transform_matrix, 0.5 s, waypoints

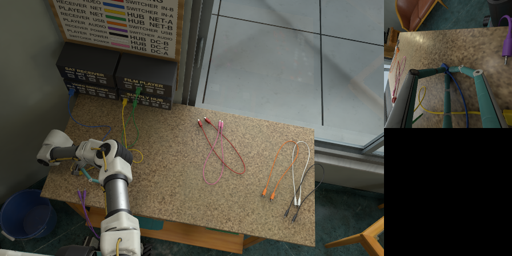R 421 -18 13, -23 -71 -67, 20 64 -74, 11, tips 0 -13 200, 10 3 200, -11 4 199. Base. Camera 22 -302 1419, 45 -3 -89, 11 -99 8
matrix: -0.953 0.203 -0.225 0.421 0.303 0.638 -0.708 -0.018 0.000 -0.743 -0.669 0.013; gripper: 0.011; thumb: 0.000 -0.013 0.200; index: 0.010 0.003 0.200; middle: -0.011 0.004 0.199
base: 0.000 0.000 0.000

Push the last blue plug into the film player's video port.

matrix: -0.953 0.203 -0.225 0.421 0.303 0.638 -0.708 -0.018 0.000 -0.743 -0.669 0.012; gripper: 0.014; thumb: 0.000 -0.013 0.199; index: 0.011 0.011 0.198; middle: -0.010 0.005 0.198
